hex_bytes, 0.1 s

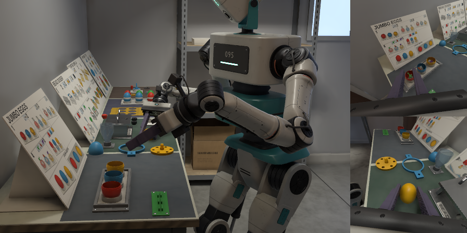R -111 505 1679, -25 63 -74, -95 0 32, 51. L -104 338 1052, -74 57 36, 44 0 90, 25. Base. Camera 1325, 0 24 97, 100 -1 0

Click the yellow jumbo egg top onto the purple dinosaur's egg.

88680677B800800800A1B800800800800800800CD6800800800
